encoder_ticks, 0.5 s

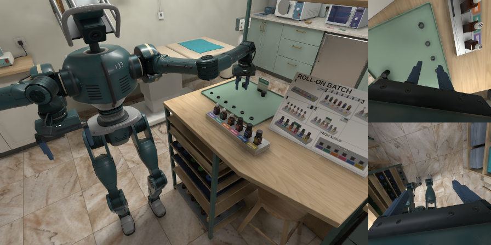R joints 112 54 -92 120 -70 97 -112, 366 -199 232, 0 0 -100, 0 -100 0, 110. L joints 97 21 87 89 83 91 -141, 249 646 151, 0 -1 -100, -52 -86 0, 38. Torso joints 444. Base. Camera 981 -122 685, -70 39 -60, 51 86 -4
3325,2658,1007,3414,1249,3156,769,110,3154,2286,3041,3055,2997,3082,446,38,444,0,0,2048

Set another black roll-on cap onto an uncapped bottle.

3325,2658,1007,3414,1249,3156,769,110,3139,2356,3054,3014,3011,3068,610,38,444,0,0,2048
